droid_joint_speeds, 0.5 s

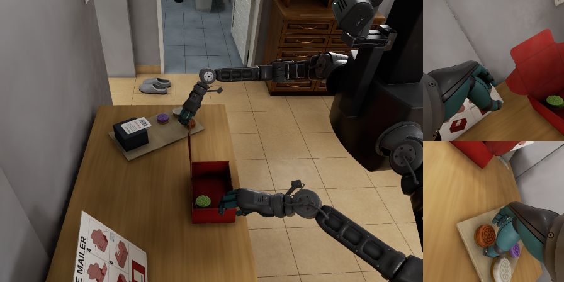R joints 12 57 -10 83 83 -59 -67, 549 -485 50, 21 -16 -96, 58 82 -1, 67, tips 15 6 124, 20 88 125, 4 88 125, -12 88 122. L joints 26 73 -39 135 19 -39 64, 513 193 234, 47 -28 -84, -82 23 -53, 39, tips 15 -20 124, 21 -74 125, 4 -74 125, -12 -75 122. Torso joints 280. Base. Camera 710 764 1017, -16 -73 -66, -98 18 5

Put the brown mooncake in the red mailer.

[0.00, -0.07, -0.03, -0.09, -0.02, 0.05, -0.08, 0.31, 0.000, 0.000, 0.000, 0.002, -0.003, 0.000, 0.000, 0.000, 0.000, 0.000, 0.000, 0.000, 0.00, 0.01, 0.00, 0.00, 0.00, 0.00, 0.00, 0.59, 0.000, 0.000, 0.000, 0.000, 0.000, 0.000, 0.000, 0.000, 0.000, 0.000, 0.000, 0.000, 0.000, 0.000, 0.000, 0.000]
